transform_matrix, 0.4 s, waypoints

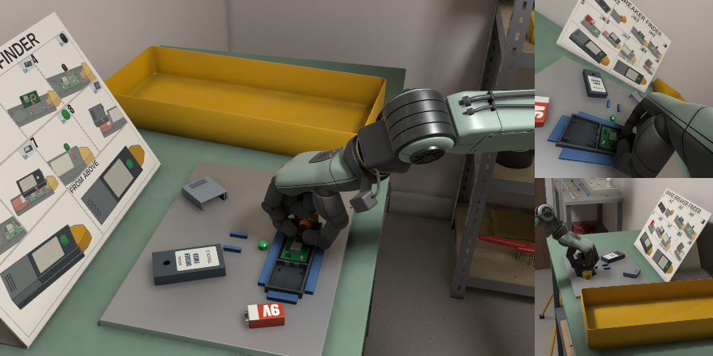R 555 -65 26, 7 -6 -100, 71 -70 9, 2, tips 22 40 128, 24 68 131, 8 54 76, -14 51 67. Camera 722 608 600, -15 -81 -56, -98 18 0
matrix: 0.703 0.708 0.067 0.555 0.711 -0.700 -0.061 -0.065 0.004 0.091 -0.996 0.026; gripper: 0.002; thumb: 0.022 0.040 0.128; index: 0.024 0.068 0.131; middle: 0.008 0.054 0.076; ring: -0.014 0.051 0.067

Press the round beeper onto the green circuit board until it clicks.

matrix: 0.703 0.708 0.067 0.555 0.711 -0.700 -0.061 -0.065 0.004 0.091 -0.996 0.025; gripper: 0.009; thumb: 0.022 0.034 0.129; index: 0.023 0.075 0.131; middle: 0.008 0.054 0.078; ring: -0.014 0.051 0.069
